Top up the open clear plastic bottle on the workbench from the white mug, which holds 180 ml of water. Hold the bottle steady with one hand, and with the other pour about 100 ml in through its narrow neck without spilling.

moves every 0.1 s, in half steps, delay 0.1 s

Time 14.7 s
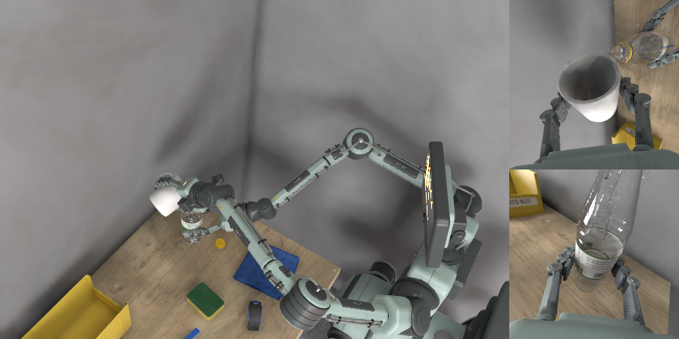C548 R468832486406534499499500600060e594779527 L456790479444566550561574470077e539749378

L500496500498500502500
L500494500498500502500
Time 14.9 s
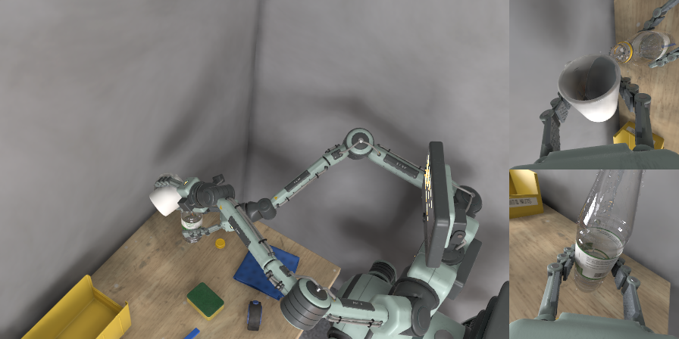C548 R468832486406534499499500600060e594780527 L456790479444566550560574470077e539749378

L500496500499500504500
L500496500
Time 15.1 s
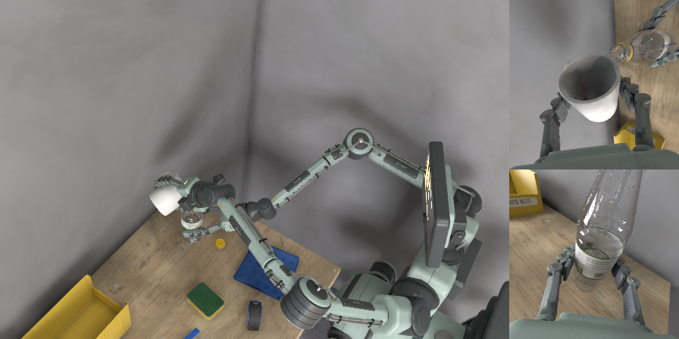C548 R468832486406534499499500600060e594780527 L456789479443566550559575469077e539749378

L502496500498502502500
L502496500496502503500
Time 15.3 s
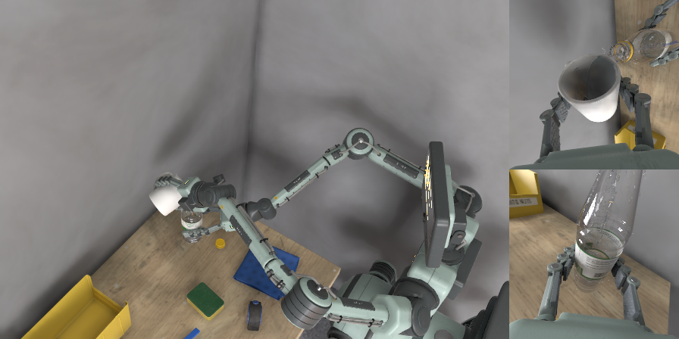C548 R468832486406534499499500600060e594780527 L456789479442565549558575469077e539749378

L500496500
L500496502498500502500
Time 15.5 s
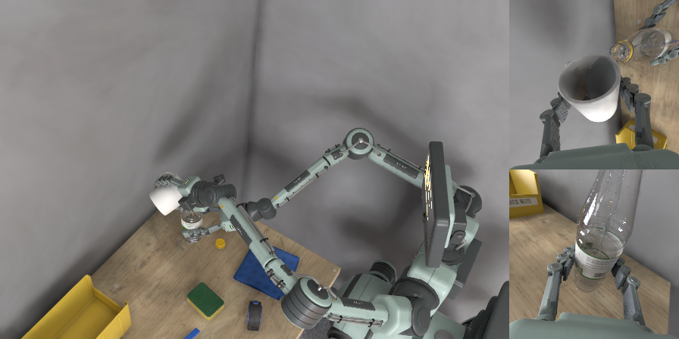C548 R468832486406534499499500600060e594780527 L456789479442565549557575468077e539748378

L502496500499500504500
L502496500499500504500
